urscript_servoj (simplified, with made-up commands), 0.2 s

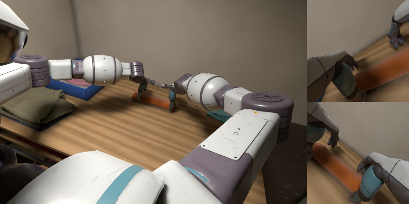R joints 105 29 -108 74 66 -35 48, 918 -79 44, 5 10 -99, 96 25 7, 88, tips 21 4 153, 30 112 155, 6 112 155. L joints 94 28 -88 76 39 -67 67, 917 122 47, 6 10 -99, -99 -15 -8, 88, tips 21 -3 153, 30 -112 155, 6 -112 154. Torso joints 517. Base. Camera 19 -249 683, 77 24 -58, 36 -93 9
right: servoj([1.8330, 0.5119, -1.8856, 1.2838, 1.1543, -0.6079, 0.8452])
right: rq_move(67)
right: set_thumb([0.021, 0.004, 0.153])
right: set_index([0.030, 0.112, 0.155])
right: set_middle([0.006, 0.112, 0.155])
left: servoj([1.6356, 0.4919, -1.5357, 1.3280, 0.6773, -1.1673, 1.1616])
left: rq_move(66)
left: set_thumb([0.021, -0.003, 0.153])
left: set_index([0.030, -0.112, 0.155])
left: set_middle([0.006, -0.112, 0.154])
set_torso([0.517])
set_base([0.000, 0.000, 0.0000])

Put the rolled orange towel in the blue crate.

right: servoj([1.8175, 0.5060, -1.8831, 1.2685, 1.1605, -0.6010, 0.8347])
right: set_thumb([0.021, 0.005, 0.153])
right: set_index([0.030, 0.113, 0.154])
left: servoj([1.6218, 0.4851, -1.5361, 1.3127, 0.6717, -1.1583, 1.1587])
left: set_thumb([0.021, -0.004, 0.153])
set_base([0.000, 0.000, -0.0002])
